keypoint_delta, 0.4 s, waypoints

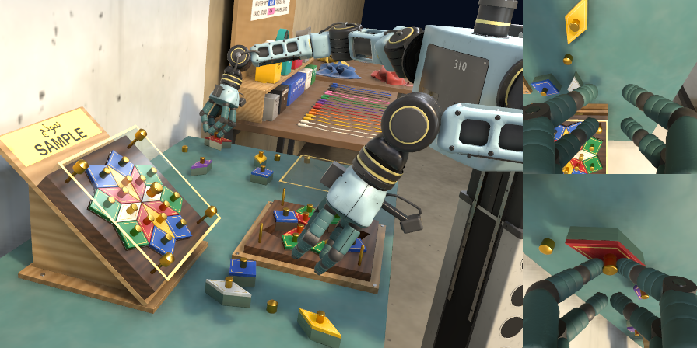R -94 437 1452, -25 91 -33, 80 0 -60, 9, tips 18 -12 131, 19 13 131, -19 8 130, -19 -10 130. L 108 347 634, -41 91 11, -26 0 -97, 21, tips 19 19 131, 19 -19 131, -19 -19 131, -19 19 131. Base. Camera 522, 4 36 93, 99 -10 0

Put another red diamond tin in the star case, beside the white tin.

R568463376546499468539499495t500503499i500495498m500500500r500500500 L500500499499500497502500506t500500500i500500500m500500500r500500500 B500500500
